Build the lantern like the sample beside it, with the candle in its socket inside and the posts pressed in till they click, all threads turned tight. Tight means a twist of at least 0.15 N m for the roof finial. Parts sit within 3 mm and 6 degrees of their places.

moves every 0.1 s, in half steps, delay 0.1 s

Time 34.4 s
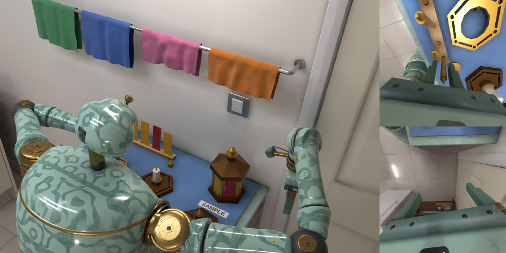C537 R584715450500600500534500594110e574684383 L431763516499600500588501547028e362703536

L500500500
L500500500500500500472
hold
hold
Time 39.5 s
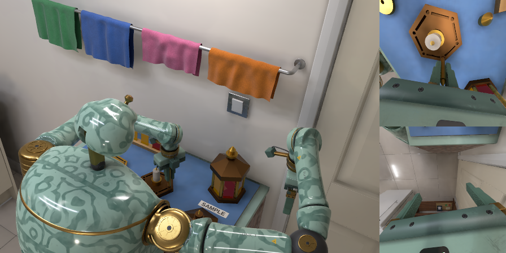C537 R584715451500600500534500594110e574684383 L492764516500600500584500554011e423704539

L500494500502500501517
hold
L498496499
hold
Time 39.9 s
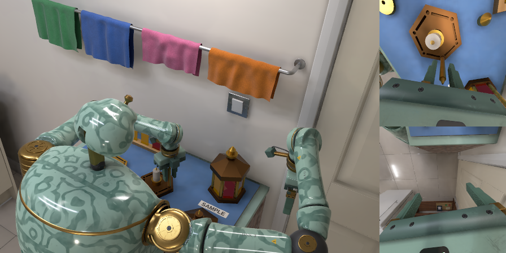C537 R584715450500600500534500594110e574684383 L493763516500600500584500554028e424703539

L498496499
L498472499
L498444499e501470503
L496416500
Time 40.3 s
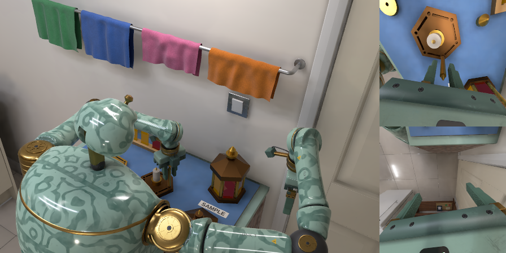C537 R584715450500600500534500594110e574684383 L492759516499600500584500554028e424701539

L487402499
L451422502498498499500
L414458505498494499500
L392484510499492502500
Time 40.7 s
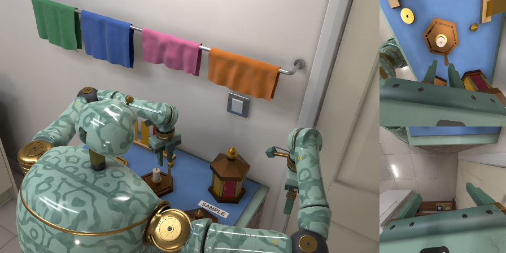C537 R584715450500600500534500594110e574685383 L486742517500600500584500555028e419690540

L385494510499492502500
L383498509499490502500
L383500509499490502500
L383500509499492502500
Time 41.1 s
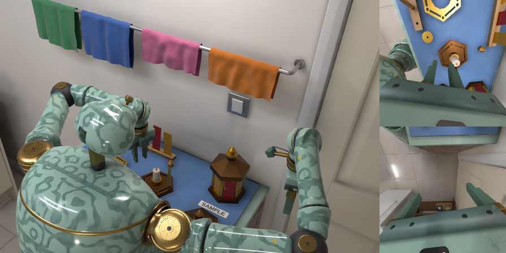C537 R584715450500600500534500594110e574685383 L462741519500600500580500560028e397687543

L383500509499492502500
L383500509499492502500
L383502509499492502500
L390506509499492502500
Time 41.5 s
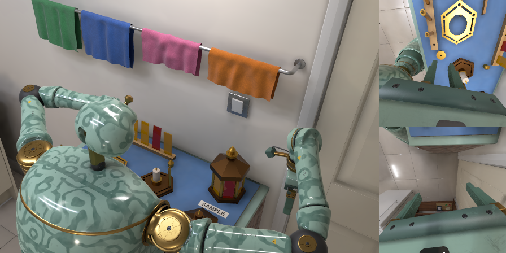C537 R584715450500600500534500594110e574685383 L438740521500600500576500565028e370688539

L406512507499492502500
L443518504
L478520500
L497516501
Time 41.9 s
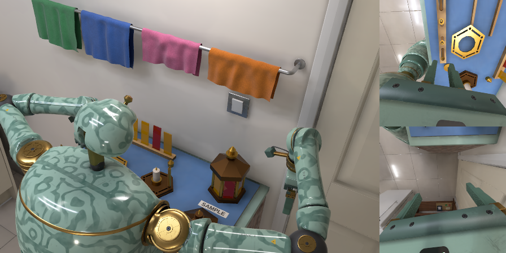C537 R584715450500600500534500594110e574685383 L422743522500600499573500568028e350692528

L500510500
hold
R498498499
hold
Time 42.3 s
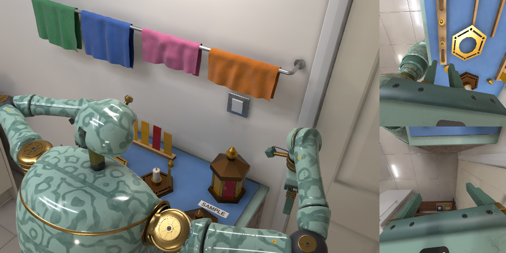C537 R584715450500600500534500594110e574685383 L422745522500600499573501568028e350693528

hold
L498520499
L498544499
L499558502
L499562502
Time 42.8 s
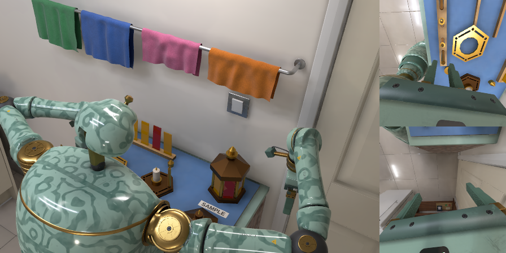C537 R584715450500600500534500594110e574685383 L422749522500600499573501568028e350695528

L498560499
L498554499
L500534500
L500514500
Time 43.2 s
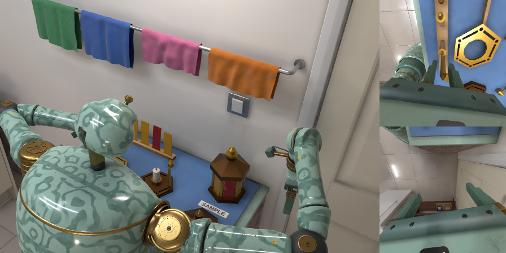C537 R584715450500600500534500594110e574685383 L422762522500600499573501568028e350700528

hold
hold
L500500500500500500472
hold
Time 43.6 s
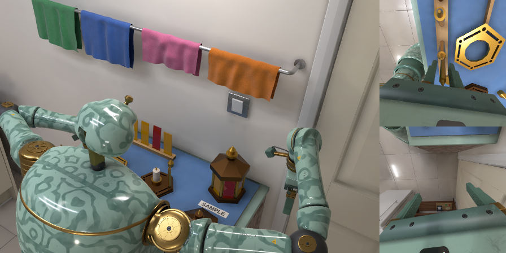C537 R584715450500600500534500594110e574685383 L422764522500600499573501568028e350701528

hold
hold
L498496499
L498482499
L506464499
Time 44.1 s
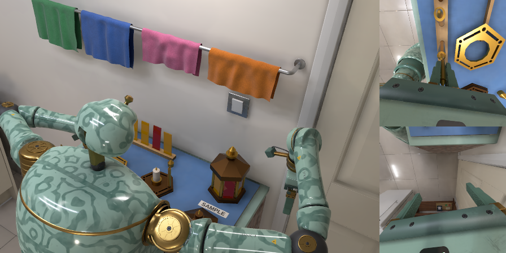C537 R584715450500600500534500594110e574685383 L422763522500600499573501568011e350701528

L534452503
L567450507
L592454511
L604462512
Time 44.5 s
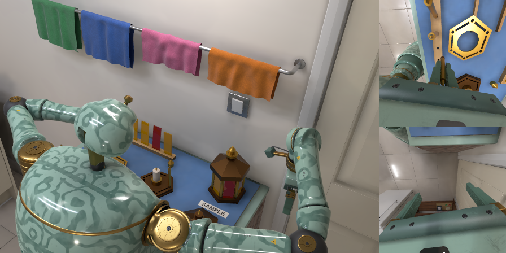C537 R584715450500600500534500594110e574685383 L431754523499600499573501568011e357697533

L608464512
L606466513501498498500
L606466513
L608466512
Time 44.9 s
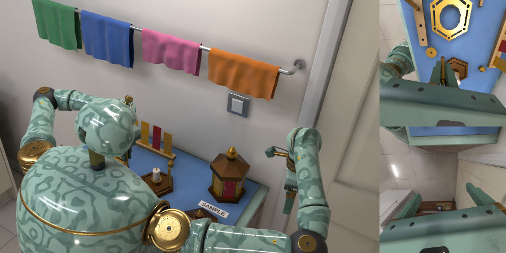C537 R584715450500600500534500594110e574685383 L454747526499600499573501569011e381692542

L610468513
L607476514
L598508513
L590544512
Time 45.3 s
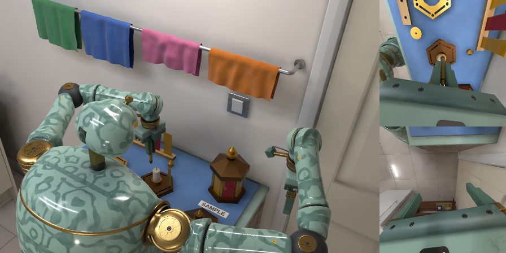C537 R584715450500600500534500594110e574685383 L477741529499600499573502569011e403688543

L573570511
L556578509
L530560505
L510536504
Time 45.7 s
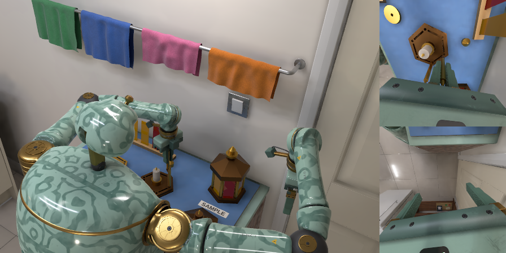C537 R584715451500600500534500594110e574685383 L491755530499600499573502569011e419696541

L499518502
L497510501
hold
hold
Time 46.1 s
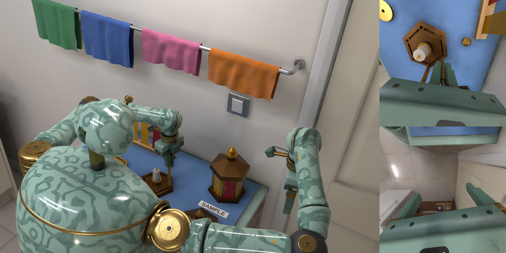C537 R584715450500600500534500594110e574685383 L492759531500600499573501569011e420700540

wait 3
L500506500
L499512502
L499516502
L498516499
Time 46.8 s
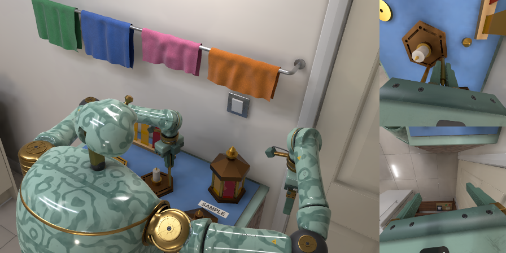C537 R584715450500600500534500594110e574685383 L492760531500600499573501569011e420701540

L498510499
hold
L500500500
hold
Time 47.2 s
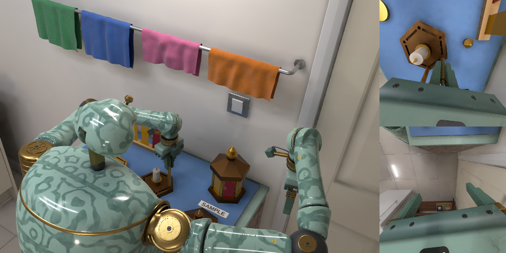C537 R584715450500600500534500594110e574685383 L492763531500600499573501569011e420702540

L500502500
L500514500
L500526500
L500522500
L500522500
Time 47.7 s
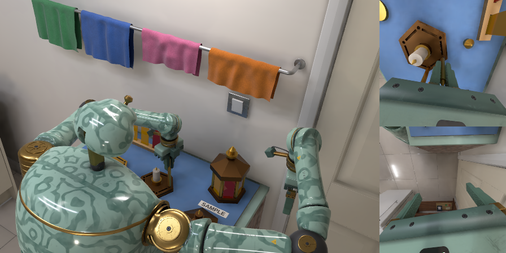C537 R584715450500600500534500594110e574684383 L491764531500600499573500569011e420703540

hold
hold
L500508500
L500496500
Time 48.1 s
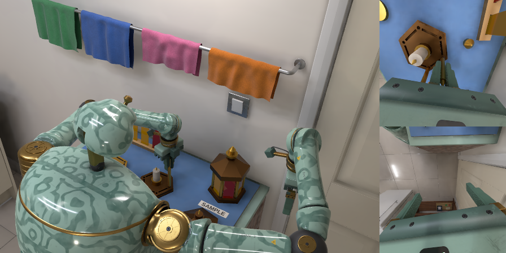C537 R584715450500600500534500594110e574685383 L492764531500600499573500569011e420703540

L500494500
hold
hold
hold
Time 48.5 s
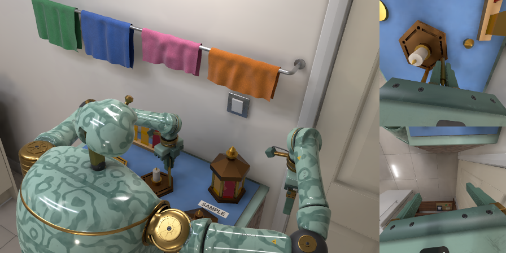C537 R584715450500600500534500594110e574685383 L492764531500600499573501569011e419703540

L501494498502500501517
hold
hold
hold
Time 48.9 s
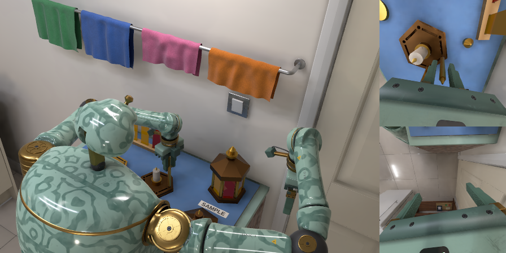C537 R584715450500600500534500594110e574685383 L492763531500600500573500569028e420702540

L497496501
L498472499
L498444499
L498416499
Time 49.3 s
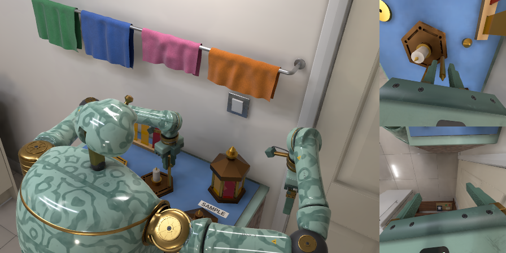C537 R584715451500600500534500594110e574685383 L492759531499600500573500569028e420701540

L489404498
L454424497
L418458495
L395482497
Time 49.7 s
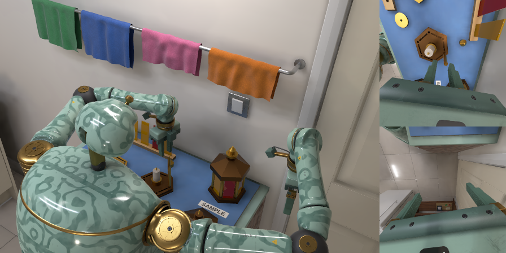C537 R584715450500600500534500594110e574685383 L486743531500600500573500569028e416689541

L389494496
L389500496
L387500495
L387500495
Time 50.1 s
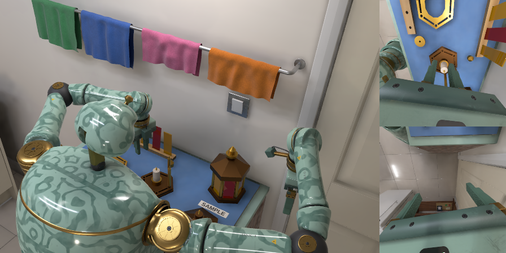C537 R584715450500600500534500594110e574685383 L463741530500600500573500569028e394687543

L387500495
L387500495
L387500495
L387500495
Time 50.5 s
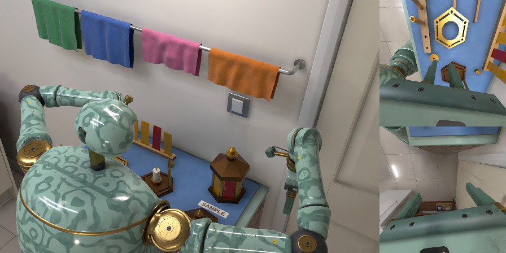C537 R584715450500600500534500594110e574685383 L439740529500600500573500569028e370689539

L389500496
L396506496
L409512494
L444518495
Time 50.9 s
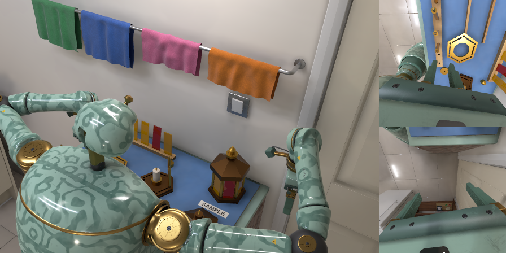C537 R584715450500600500534500594110e574685383 L417741529500600500573500569028e347692526

L479520499
L497516501
L500510500
hold
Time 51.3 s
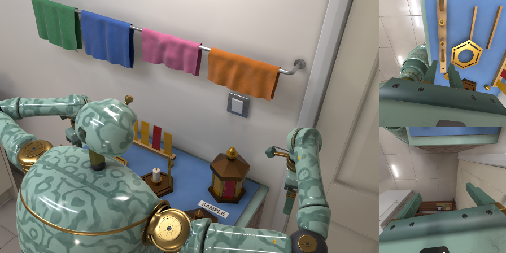C537 R584715450500600500534500594110e574685383 L413744528499600500573501569028e341694520

hold
L500500500
hold
hold
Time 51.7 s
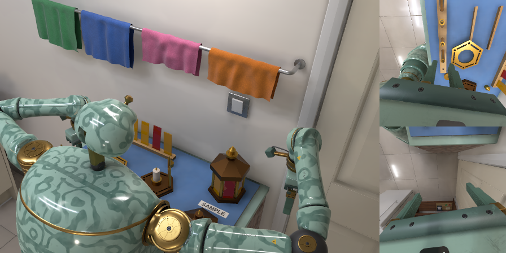C537 R584715450500600500534500594110e574685383 L412745528499600500573501569028e341694521

hold
L500520500
L500544500
L500558500
L500562500500502500500
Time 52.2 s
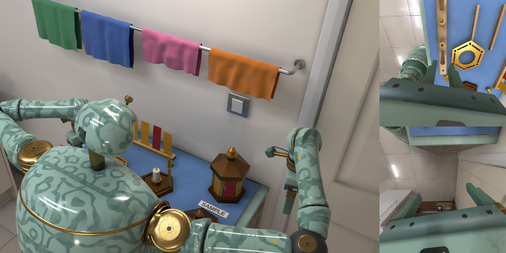C537 R584715450500600500534500594110e574685383 L413749528499600500573501569028e341695521

L500560500
L498552499
L498534499501500498500
L500514500
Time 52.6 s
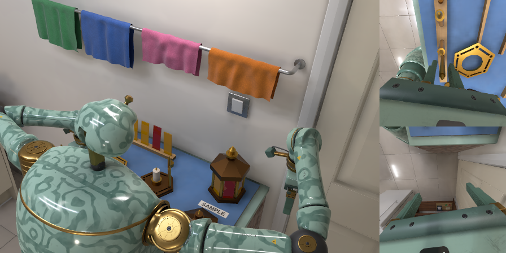C537 R584715450500600500534500594110e574685383 L413762528499600499573501568028e341699521

L500502500
hold
L499500497500500500472
hold
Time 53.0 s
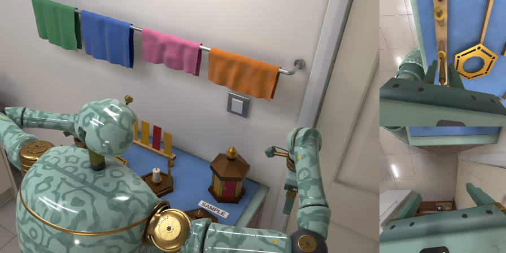C537 R584715450500600500534500594110e574685383 L413764528500600500573500568028e341699521

hold
L500500500
L500496500
L500482500
L504466498
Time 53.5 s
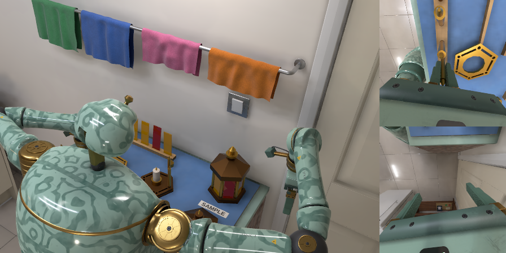C537 R584715450500600500534500594110e574685383 L413763528500600500573501568011e341699521

L530462490500498500500
L561468482500496500500
L583480477500494500500
L595490473500492500500
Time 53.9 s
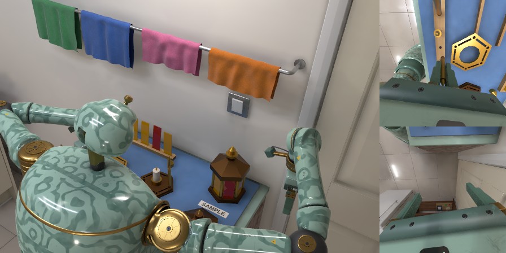C537 R584715450500600500534500594110e574685383 L421756526499600500572500569011e347698526

L596496471500492500500
L596496471500492500500
L596496471499492497500
L598496470499492497500
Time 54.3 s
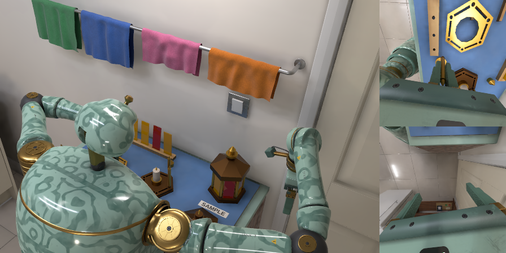C537 R584715450500600500534500594110e574685383 L442756520499600500568501574011e370697539

L598496470501492498500
L596496471501494498500
L598496472499494497500
L595496473499492497500
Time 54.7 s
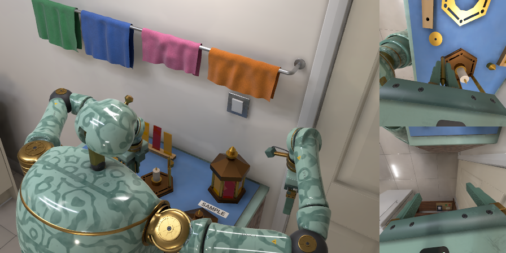C537 R584715450500600500534500594110e574685383 L462755514499600500564500577011e394694544

L588502473501492498500
L576508477501494498500
L546514487
L515518498
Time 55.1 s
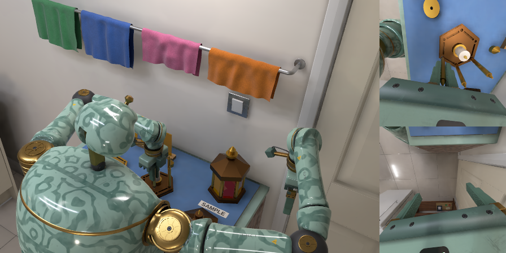C537 R584715450500600500534500594110e574685383 L480756508499600501560500580011e415693542

L499516502498500499500
L497510501
hold
hold
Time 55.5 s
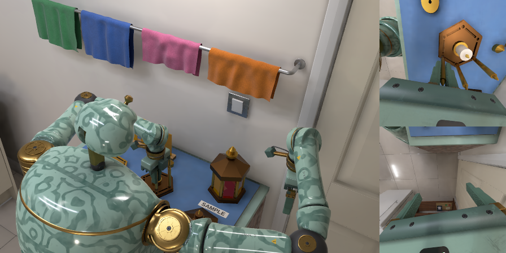C537 R584715450500600500534500594110e574685383 L480759508499600500560500580011e416696541

hold
hold
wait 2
L500504500
L500510500
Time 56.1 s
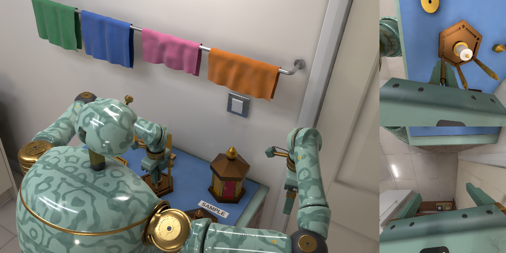C537 R584715450500600500534500594110e574685383 L480759508499600500560500580011e416696541

L500516500
L500516500
L498510499
hold
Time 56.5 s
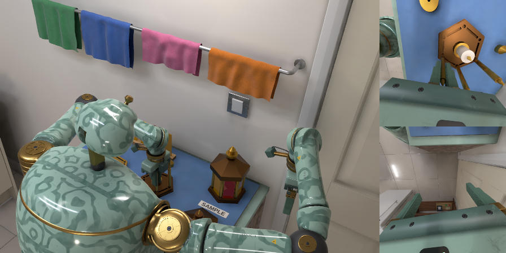C537 R584715450500600500534500594110e574685383 L480762508499600500560500580011e416698541

hold
hold
L500514500
L500528500
L498522499
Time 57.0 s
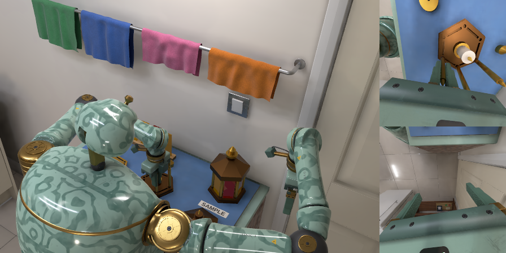C537 R584715450500600500534500594110e574685383 L480763508499600500560500580011e416699541

L499522502
hold
hold
L500508500
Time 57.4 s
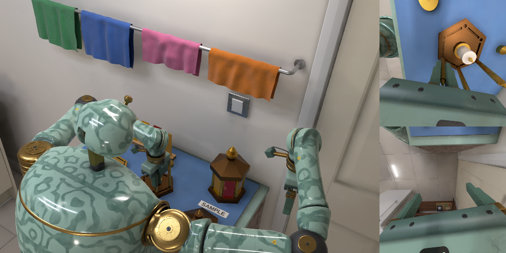C537 R584715450500600500534500594110e574685383 L480763508500600500560500580011e416699541

L500498500
L498494499
hold
hold
